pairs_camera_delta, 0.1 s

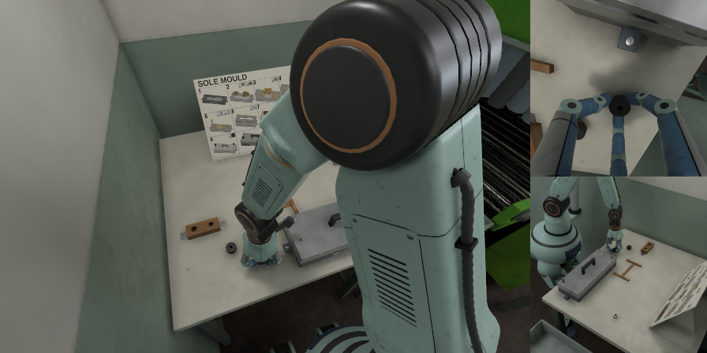R -13 228 664, 0 64 77, 6 77 -64, 25, tips 0 -20 147, 18 11 147, -18 10 147. Base. Head -19 50. Camera 1526, 0 -65 -76

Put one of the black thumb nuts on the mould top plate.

position x=+0 y=+0 z=+0 grip=-16 thumb thumb_x=+0 thumb_y=+15 thumb_z=-7 index index_x=-19 index_y=-11 index_z=-11 middle middle_x=+19 middle_y=-11 middle_z=-11 | base forward=+0 left=+0 turn_left=+0.0
